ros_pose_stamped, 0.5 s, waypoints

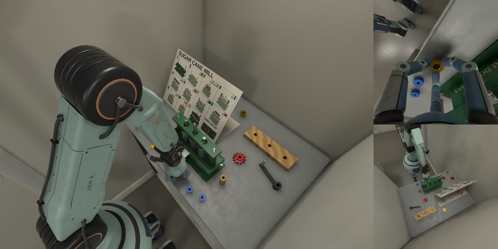R 308 47 868, 1 0 -100, 99 10 1, 25, tips 0 -18 146, 18 11 146, -19 11 146. Base. Camera 193 -245 1659, 32 48 -82, 77 -63 -7
pose: {position: {x: 0.3076, y: 0.0466, z: 0.8682}, orientation: {x: 0.670, y: 0.742, z: 0.005, w: 0.002}}
gripper: {position: 0.0251}
thumb: {thumb_x: 0.0000, thumb_y: -0.0185, thumb_z: 0.1458}
index: {index_x: 0.0185, index_y: 0.0114, index_z: 0.1458}
middle: {middle_x: -0.0186, middle_y: 0.0108, middle_z: 0.1457}
base: {forward: 0.0000, left: 0.0000, turn_left: 0.000}

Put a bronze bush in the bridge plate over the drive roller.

pose: {position: {x: 0.3087, y: 0.0474, z: 0.9086}, orientation: {x: 0.670, y: 0.742, z: 0.005, w: 0.002}}
gripper: {position: 0.0101}
thumb: {thumb_x: 0.0000, thumb_y: -0.0020, thumb_z: 0.1372}
index: {index_x: -0.0034, index_y: -0.0018, index_z: 0.1324}
middle: {middle_x: 0.0028, middle_y: -0.0020, middle_z: 0.1332}
base: {forward: -0.0002, left: 0.0000, turn_left: 0.000}
